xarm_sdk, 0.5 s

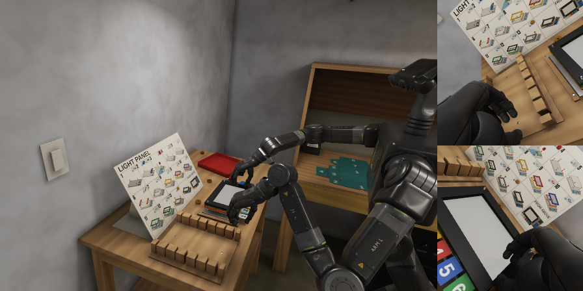R 561 9 61, 6 4 -100, 85 52 7, 25, tips 19 30 123, 24 70 125, 7 70 126, -10 41 66, -21 39 59. L 433 322 123, 0 0 -100, -97 -24 0, 18, tips 15 -30 125, 21 -63 125, 4 -64 126, -13 -64 121, -27 -65 109. Base. Camera 217 967 656, 41 -83 -37, -88 -47 6
right.set_servo_cartesian([560.5, 9.4, 61.5, 176.1, 0.0, 121.7])
right.set_gripper_position(222)
right.move_thumb(19.0, 29.7, 123.4)
right.move_index(24.0, 69.6, 125.2)
right.move_middle(6.5, 69.9, 125.6)
right.move_ring(-9.8, 40.6, 66.0)
right.move_little(-21.2, 39.3, 59.4)
left.set_servo_cartesian([432.9, 322.1, 123.3, 180.0, 0.0, -76.1])
left.set_gripper_position(159)
left.move_thumb(15.5, -30.5, 124.6)
left.move_index(21.2, -63.1, 125.3)
left.move_middle(3.5, -63.8, 125.7)
left.move_ring(-12.7, -64.2, 121.3)
left.move_little(-27.3, -65.4, 109.3)
base.move(0.0, 0.0, 0.0)

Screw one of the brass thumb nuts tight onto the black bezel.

right.set_servo_cartesian([541.0, -4.4, 60.7, 176.0, 0.1, 128.9])
right.set_gripper_position(286)
right.move_thumb(11.4, 21.8, 124.0)
right.move_index(24.0, 69.7, 125.2)
right.move_middle(6.5, 70.0, 125.4)
right.move_ring(-9.9, 40.6, 66.1)
right.move_little(-20.9, 38.9, 59.1)
left.set_servo_cartesian([433.0, 321.3, 123.6, 180.0, 0.0, -76.1])
left.set_gripper_position(161)
left.move_thumb(15.5, -30.6, 124.6)
left.move_middle(3.5, -63.2, 125.7)
left.move_little(-27.2, -65.0, 109.2)
base.move(0.2, -0.1, 0.0)
